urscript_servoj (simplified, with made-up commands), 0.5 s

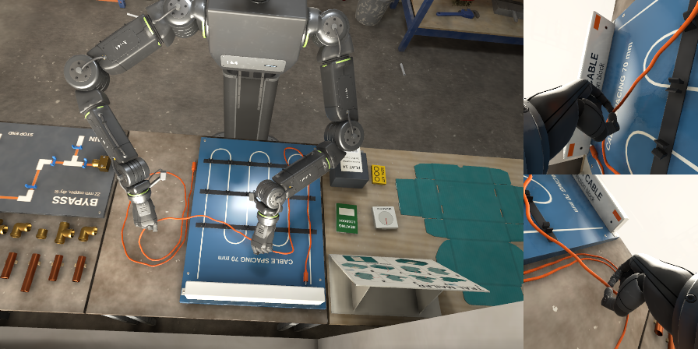R joints 62 58 -89 92 52 -34 31, 555 -275 58, 1 -3 -100, 94 35 0, 0, tips 15 31 91, 16 44 92, 5 37 53, -8 35 47, -18 35 42. L joints 49 20 -69 79 15 -61 25, 610 77 48, 19 34 -92, -87 50 1, 0, tips 14 -32 91, 16 -45 92, 6 -37 53, -8 -35 48, -18 -35 43. Torso joints 782. Base. Camera 914 -16 1137, -46 6 -89, -3 100 9
right: servoj([1.0800, 1.0104, -1.5567, 1.6120, 0.9050, -0.5996, 0.5374])
right: rq_move(255)
right: set_thumb([0.015, 0.031, 0.091])
right: set_index([0.016, 0.044, 0.092])
right: set_middle([0.005, 0.037, 0.053])
right: set_ring([-0.008, 0.035, 0.047])
right: set_little([-0.018, 0.035, 0.042])
left: servoj([0.8510, 0.3542, -1.2002, 1.3748, 0.2701, -1.0711, 0.4395])
left: rq_move(255)
left: set_thumb([0.014, -0.032, 0.091])
left: set_index([0.016, -0.045, 0.092])
left: set_middle([0.006, -0.037, 0.053])
left: set_ring([-0.008, -0.035, 0.048])
left: set_little([-0.018, -0.035, 0.043])
set_torso([0.782])
set_base([0.000, 0.000, 0.0000])

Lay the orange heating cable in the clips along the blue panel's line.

right: servoj([1.3121, 1.0402, -1.4716, 1.7563, 1.0794, -0.9055, 0.5517])
right: rq_move(253)
right: set_thumb([0.016, 0.041, 0.086])
right: set_index([0.018, 0.035, 0.087])
right: set_ring([-0.008, 0.036, 0.047])
right: set_little([-0.018, 0.035, 0.043])
left: servoj([0.8644, 0.3939, -1.1991, 1.4301, 0.3280, -1.0538, 0.3747])
left: set_thumb([0.015, -0.037, 0.088])
left: set_index([0.017, -0.040, 0.089])
left: set_middle([0.006, -0.037, 0.055])
left: set_ring([-0.008, -0.035, 0.049])
set_base([0.000, 0.000, -0.0002])
